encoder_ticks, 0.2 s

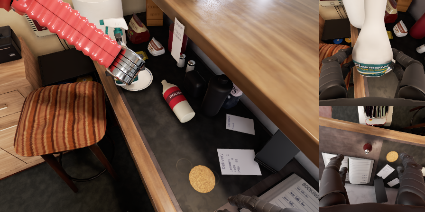R joints 113 27 -90 109 -74 92 172, 441 -59 235, 0 0 -100, -1 100 0, 126, tips 18 -74 147, 18 74 147, -18 74 147, -18 -74 147. L joints -39 133 15 112 -123 71 45, 532 535 132, 31 69 -65, 92 -39 3, 79, tips 18 48 146, 18 -47 147, -18 -48 146, -18 49 146. Torso joints 337. Camera 312 65 584, 38 44 -81, 79 -61 4
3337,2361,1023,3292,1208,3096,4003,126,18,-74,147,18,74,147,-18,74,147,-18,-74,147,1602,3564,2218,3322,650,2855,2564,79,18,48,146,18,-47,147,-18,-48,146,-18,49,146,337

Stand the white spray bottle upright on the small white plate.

3337,2361,1024,3293,1209,3096,4003,126,18,-74,147,18,74,147,-18,74,147,-18,-74,147,1511,3591,2241,3265,554,2895,2605,64,18,13,140,18,5,131,-18,4,132,-18,-4,132,337
